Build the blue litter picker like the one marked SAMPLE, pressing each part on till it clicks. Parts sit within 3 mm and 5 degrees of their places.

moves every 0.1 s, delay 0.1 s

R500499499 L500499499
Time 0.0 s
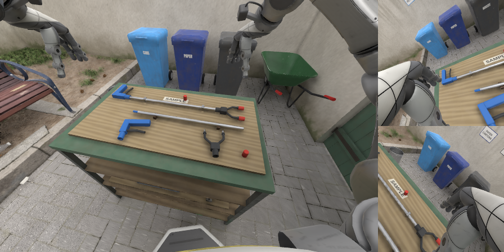C546 R542548373500600500488500599104t509490633i525612635m507613635r489613631e619534319 L409541359500600500512500401104t509510633i525388635m507387635r489387631e356535280

hold
Rr500489501
Rr499455493
Ri501500500r499437468
Rr500447443
Rr500476450
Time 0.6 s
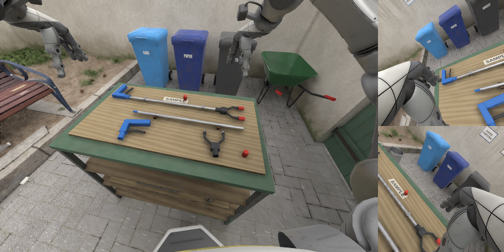C546 R542548373500600500488500599104t509490633i525612635m507613635r488567622e619534320 L409541359500600500512500401104t509510633i525388635m507387635r489387631e356535280

Rr501496473
hold
Rr501500498
Li499500500m500502500
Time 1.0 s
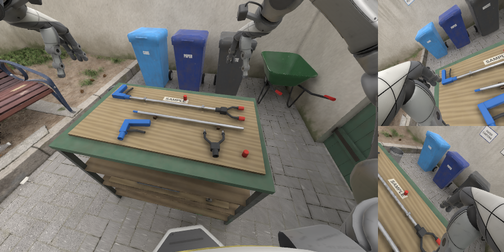C546 R542548373500600500488500599104t509490633i526612635m507613635r489543572e619534320 L409541359500600500512500401104t509510633i525388635m507387635r489387631e356535280

Li497500500m499521498r499511501
Li494500500m498547484r499545493
Li493500500m500558458r500563468
Lm501541454r501553444
Lm502517467r502524450
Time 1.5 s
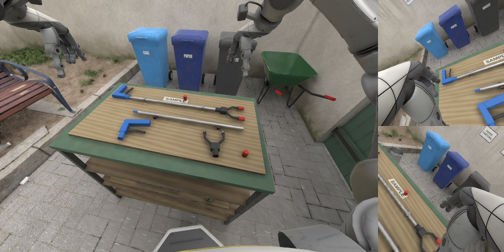C546 R542548373500600500488500599104t509490633i526612635m507613635r489543572e619534320 L409541359500600500512500401082t509510633i519388634m505436617r487433622e356535280

hold
Lm500501493r500500492
Lr500500498
R500500498 Lm500500497
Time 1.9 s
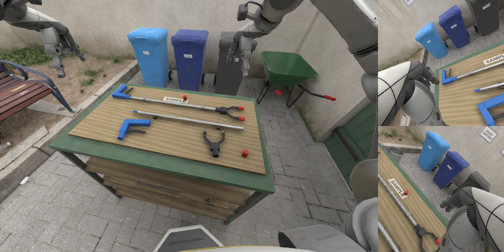C546 R542548373500600500488500599104t509490633i526612635m507613635r489543572e619534320 L409541359500600500512500401073t509510633i517389635m507453583r489457572e356535280

R498502497499500503500
R494505494497501507500e503504498
R489508490494503511500e505505497
R485510486491504516500e504507497
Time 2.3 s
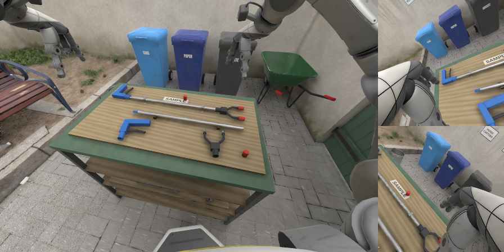C546 R540549372496600498488502599104t509490633i526612635m507613635r489543572e619534319 L409541359500600500512500401073t509510633i517389635m507453581r489457572e356535280

R480512483488505521500e507512495
R477513479484508525500e509513493
R475510476479511529500e511514491
R473505473474514533500e512514489
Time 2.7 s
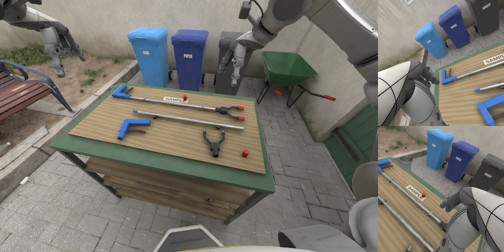C546 R531554365469593483494516599104t509490633i526612635m507613635r489543572e622538317 L409540359500600500512500401073t509510633i517389635m507453581r489457572e356535280

R473499473468518536500e514516487
R476491476462523538500e515516485 Le501501502
R480483483455527540500e516515482
R485475491448529541500e516515483
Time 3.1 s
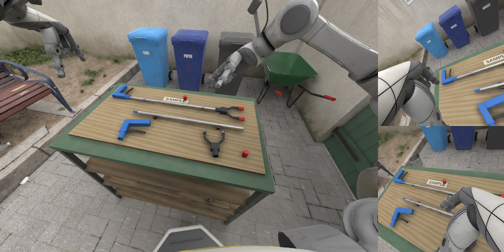C546 R519553354424555465501555584104t509490633i526612635m507613635r489543572e628543311 L409541359500600500512500401073t509510633i517389635m507453581r489457572e356535280

R489464501444530542500e513513485
R492454510442528542500e509511489
R494443517442525542500e504508495
R497439523442521541500e500505500
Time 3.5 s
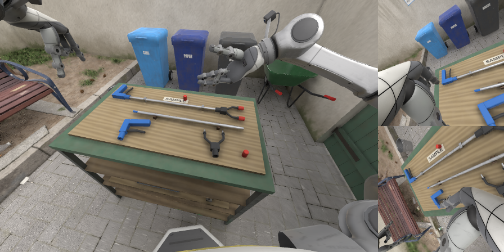C546 R512536354402482489479594526104t509490633i526612635m507613635r489543572e633547305 L409540359500600500512500401073t509510633i517389635m507453581r489457572e356535280

R501442529440518540500e497502504
R506454535438517538500e496502506
R510472539435515535500e496501506
R513492542433515533500e496502505 Le501502502
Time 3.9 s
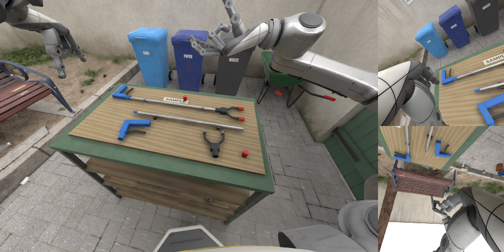C546 R513512369429449548431564466104t509490633i526612635m507613635r489543572e633547305 L409541359500600500512500401073t509510633i517389635m507453581r489457572e356536280

R516511541432516531500
R520533536431517528500
R523551528431519525500e503501496 Le501501502
R525564517432521522500e504501494 Le501501502
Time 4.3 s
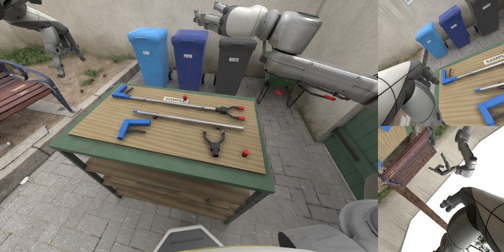C546 R521517387459496591410487459104t509490633i526612635m507613635r489543572e633546305 L409540359500600500512500401073t509510633i517389635m507453581r489457572e356535280

R524572504435522518500e505501493
R523573492439523514500e505499494
R520570480443522511500e504497494 Le500499500
R518563472449521508500e504495494
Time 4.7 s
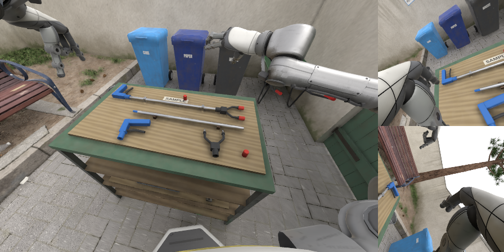C546 R531549390477567570416450520104t509490633i526612635m507613635r489543572e635546302 L409540359500600500512500401073t509510633i517389635m507453581r489457572e356535280

R517557467455520504500e504497495
R515546466461518501500e503497497
R513538467467516500500e502499498
R510529471474513499500 Le501503503
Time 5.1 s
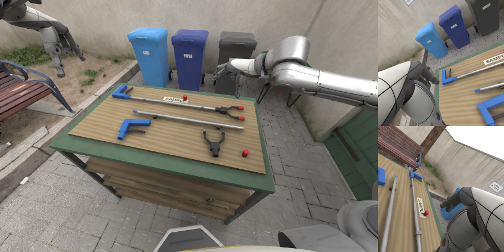C546 R539574376483596521433473569104t509490633i526612635m507613635r489543572e637544299 L409540359500600500512500401073t509510633i517389635m507453581r489457572e356534280

R508522475480510498500
R506515482486507498500
R503507489492504499500
hold
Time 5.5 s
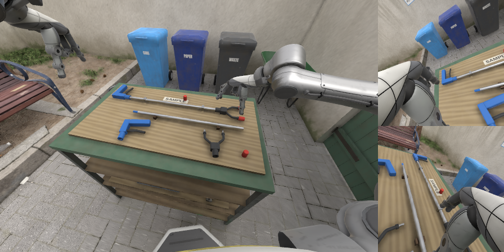C546 R542585365485599494445497583104t509490633i526612635m507613635r489543572e638544298 L409541359500600500512500401073t509510633i517389635m507453581r489457572e356535280

hold
hold
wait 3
R500499498
hold
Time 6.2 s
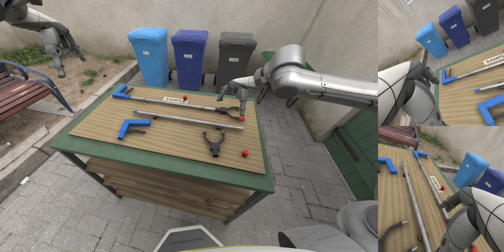C546 R543585364486599491446500584104t509490633i526612635m507613635r489543572e638544298 L409541359500600500512500401073t509510633i517389635m507453581r489457572e356535280

hold
hold
R498502495499495501500t501505501i500496501m500496500 L508505505500501500500t501495501i499504501
R495505490498490503500t501509501i500493501m500493500 L518512513500502500500t501491501i499507501
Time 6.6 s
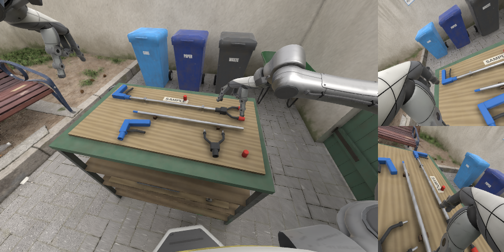C546 R543585363486599491445500584104t509490633i526612635m507613635r489543572e638543298 L409541360500600500512500401073t509510633i517390635m507453581r489457572e356535280

R492510485496485505500t502511500i500490500m500490500 L529521523500503500500t502489500i500509500
R490514482494480506500t502510500i500490500m500490500 L537526529500504500500t502490500i500506499
R488517479493477506500t502509500i500491499m500489500 L542530533501505500500t501490500i500504498
R486517477493475506500t501505500i500496500m500490500 L545531535501505500500t502490500i500505499
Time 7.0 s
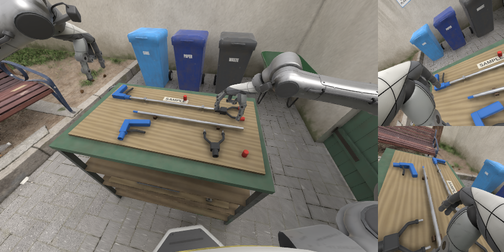C546 R539590357483597481427501568081t511503634i526599636m506601635r489543572e638545298 L421550370500600499507499400054t511497634i516401636m507453581r489457572e362540290

R485517476492475506500t501505500i500496500m500495500 L545532536501505500500t502490500i500508500
R485516477492475505500t500501500i500499500m501500500 L545532536501505500500t502490500i500510500
R485516477491476504500t501516499i499491500m500493499r500500498 L545533536501505500500t501497500i500510500
R485515478491477503500t500501500i500499500m500498500r500500499 L545532536501505499500t500498500i500505500
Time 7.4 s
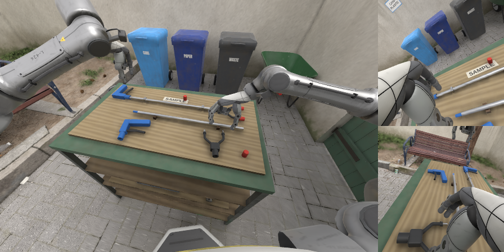C546 R533597347485592465408500539070t512508634i526595636m507594635r489543572e635551302 L440563385500600499500499400036t513485634i516411635m507453581r489457572e375548305

R487513481492480502500t500503500i500498500m500498500 L545532536501506499500t500498500i500505500
R489511484494483501500t499494500i500502500m500502501r500500501 L545532536502506500500t500499500
R491508488496487501500m500501500 L545532536502505500500t500499500i500502500
R493505491497491500500m500501500 L545532536502505500500t500501500i500501500
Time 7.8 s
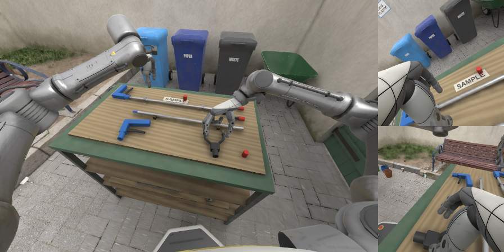C546 R528603339494588452401500512064t512512634i525592636m507592635r489543571e628560310 L458577400499600499492499400032t513483634i516417635m507453580r489457572e392555316

R497502495498496500500 L544532536502505499500t500490499i501512499m500500498r500500498e547509519
Rt500499500 L544531535502505499500t500500501i499500500m500500499r500500499
L542530534502505499500t500499500i500497500m500500501
L540528533502505500500m500500501r500500501
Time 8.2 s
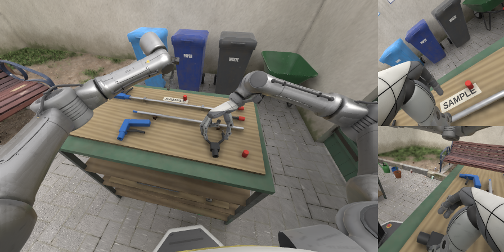C546 R527604337496586450400500507066t512510634i525592636m507592635r489543571e625562312 L477590415500600499484499401027t514480634i516421635m507453579r489457571e411558324

L534525529502504500500t500501500i500498500
L528520523502503500500
L520515517501502499500
L514510512501501499500
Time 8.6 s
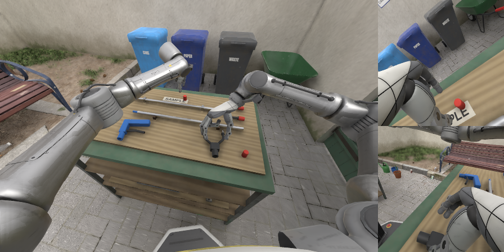C546 R527604337496586450400500507066t512510634i525592636m507592635r489543571e625562312 L490600426499600499479499402030t513482634i516417635m507453580r489457571e432560328

L507504506
hold
hold
hold
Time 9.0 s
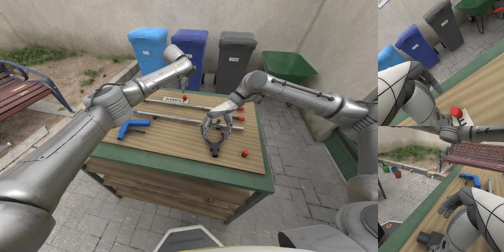C546 R527604337496586450400500507066t512510634i525592636m507592635r489543571e625562312 L493603429500600500478500402031t513482634i516417635m507453580r489457571e441559329

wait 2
L499499497
L498498497
L498498497
hold
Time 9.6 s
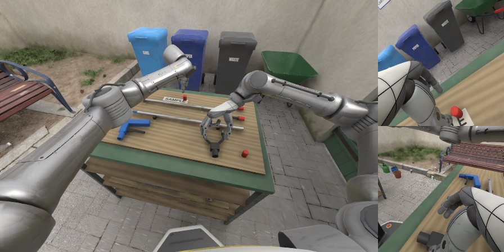C546 R527604337496586450400500507066t512510634i525592636m507592635r489543571e625562312 L493602429500600500478500402031t513482634i516417635m507453580r489457571e440559328

hold
hold
R498508498t501504500i500497500m500497500 L499508498t501495500i500503500
R498517497t501505500i500496500m500495500 L499517497t501494500i500505500
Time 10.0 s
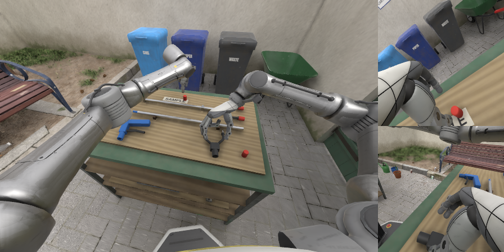C546 R527604337496586450400500507066t512510634i525592636m507592635r489543571e625562312 L493602429500600500478500402030t513482634i516417635m507453580r489457571e440559328

R498524497t501505500i500496500m500495500 L499524497t501494500
R498525498t501504500i500495500m500495500 L499524498t501495500i500505500
R498522499t501504500i500495500m500495500 L499523498t501495500i500505500
R499518499t501504500i500495500m500495500 L499518498t501496500i500505500
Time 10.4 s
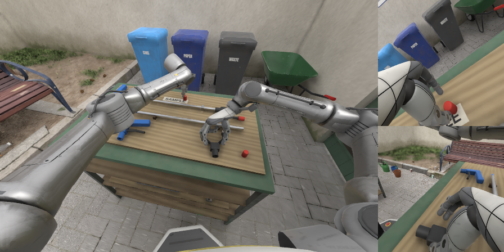C546 R527614337496586450400499507054t513516634i525586636m507586635r489543571e624567312 L493612429500600500478500402020t514475634i516423635m507453580r489457571e441564328

R500513499t501504500i500495500m500495500 L499513498t501495500i500505500
R499508498t501503500i500495500m500495500 L499508498t501495500i500505500
R499504498t500503500i500494500m500495500 L499503498t501495500i500505500
Rt501503500i500494500m500495500 L499500498t501496500i500505500
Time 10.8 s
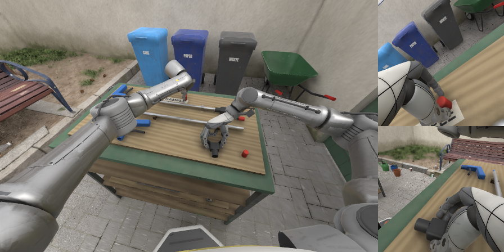C546 R527619337496586450400500507043t514520634i525580636m507579635r489543571e624570311 L493618429500600500478500402011t515469634i517429636m507453580r489457571e442568327

Rt501503500i500494500m500495500 Lt501496500i500505500
Rt501504500i500494500m500495500 Lt500499500i500501500
Rt500499500i500499500m500498500 Lt501490497i501510497m500500499r500500499
Rt501510499i500495499m500496499r500500499 Lt502480493i503519493m500500497r500500497
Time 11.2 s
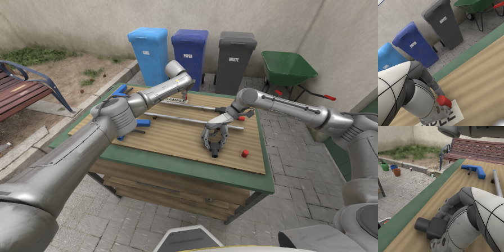C546 R527619337496586450400499507037t514521634i525574636m507575636r489543571e624570311 L493618429500600500478500402008t516467635i517431636m507453580r489457571e442568327

Rt502521496i499491497m500492497r500500497 Lt503473489i505526489m500500496
Rt503529493i499486496m499488495 Lt502475490r500500497
Rt502527493r500500497 Lt502475490i502526489m500500497r500500497
Rt502520495i499488497m499490497r500500497 Lt502476491i496526489m500500497r500500497
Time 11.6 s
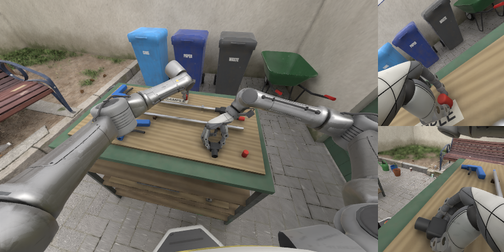C546 R527619337496586450400500507035t514523634i526574635m507574635r489543568e624570311 L493618429500600500478500402004t516463634i526433636m507453576r489457568e442568327

Rt502520495i498489497r500500497 Lt503476491m500500497r500499497
Rt502520495r500500497 Lt504475490m500500497r500499497
R499493499t502520495r500501497
R499482499t502520496r500501497 Lt504475490m500500497r500499497
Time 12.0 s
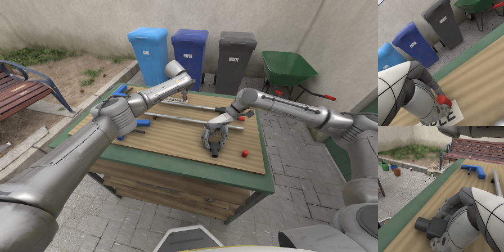C546 R527619337496586450400500507035t514523634i525574635m506574635r489543565e624570311 L493618429500600500478500402005t516464634i517433635m507453572r489456564e442568327

R499470499504501499500t502520496r500501497
R499461498511503498500t501520496r500501498 Lt504475490m500499497r500499498
R497459503519506497500t502522495e512468495
R493464511524508497500t502525494i499487497m500489496r500502499 Lt504475490m500499498r500499499
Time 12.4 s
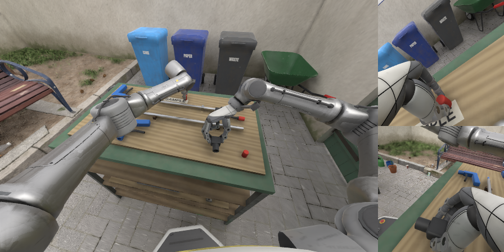C546 R527607337496591459400501510035t514523634i525574635m506574635r489545561e626564310 L493618429500600500478500402005t516464634i517433635m507452569r489455561e442568327

R489472520526509496500t502527493i499486497m500488496 Lt504475490m500499499r500499499
R486481526527509495500t502528492i499485496m500487495 Lt503475490
R484489530527509494500t502528492 Lt503475490
R483494531527509493500t502528492 Lt503475490
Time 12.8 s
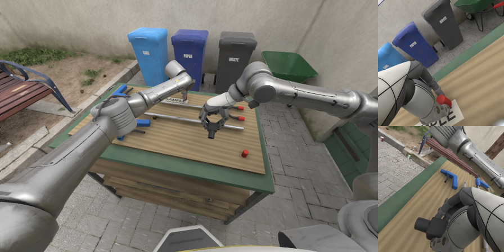C546 R522597348500600495403501523034t514523634i526573636m507574635r489547560e627555311 L493618429500600500478500402006t516464634i517433635m507451568r489454560e442568327

R483497532528509492500t502528492 L499492498t503475490
R483500532528509491500t502528492 L499482498t503475490
R482502533527509490500t502528492 L499467497501504500500t503475490e494482504
R482503533527510490500t502528492 L499454496501510500500t503475490e490474505
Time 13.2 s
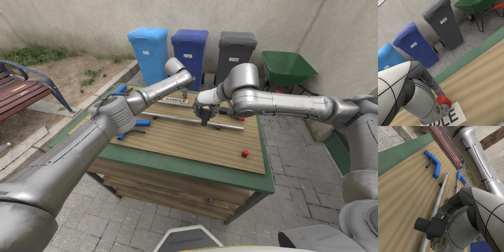C546 R517596363513594531406501535034t514523634i526573636m507574635r489547560e619560318 L493614429500600500478500402006t516464634i517433635m507451568r489454560e441567327

R481504534527510488500t503528492 L500445490502516500500t503475490
R482507533526510487500t503528492 L502443479502521500500t503475490
R483512532525509486500t503528492 L503447467503524500500t503475490
R484517529524509486500t503528492 L504453456503525499500t503475490
